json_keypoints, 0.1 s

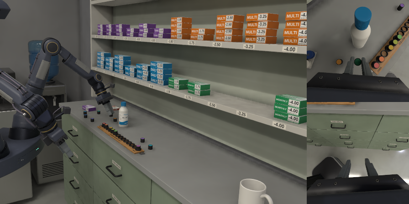R 488 -276 96, 32 38 -87, 76 -65 0, 42. L 480 387 76, 47 -9 -88, -20 -98 -1, 21. Camera 941 -1275 548, -12 97 -23, 99 13 4
{"right": {"points": [449.8, -321.4, 199.8, 465.1, -255.9, 95.7, 511.8, -296.0, 95.5]}, "left": {"points": [423.4, 397.9, 181.4, 476.0, 367.1, 76.1, 484.3, 406.8, 76.4]}}

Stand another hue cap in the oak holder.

{"right": {"points": [449.7, -321.4, 199.7, 465.1, -255.9, 95.7, 511.7, -296.1, 95.5]}, "left": {"points": [444.2, 348.9, 180.6, 494.9, 317.5, 75.5, 503.8, 345.6, 75.5]}}
